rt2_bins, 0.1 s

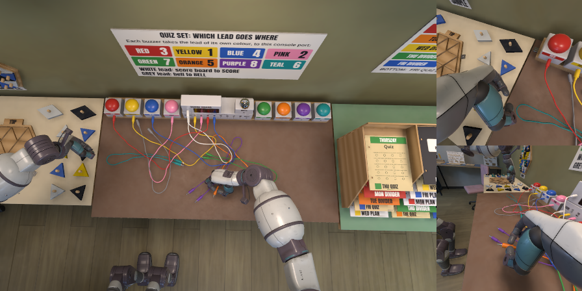R 527 -401 65, -38 21 -90, 50 87 0, 0, tips 25 43 133, 28 68 135, 9 56 78. L 675 151 86, -18 -54 -82, -55 -64 54, 10, tips 24 -36 133, 26 -80 135, 9 -54 93. Base. Camera 469 -406 1236, 22 0 -98, 3 -100 1

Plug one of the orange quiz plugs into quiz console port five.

0 128 128 128 128 128 128 255 128 128 128 128 128 128 128 128 128 128 128 128 128 128 128 233 128 128 128 128 128 128 128 128 128 128 128 128
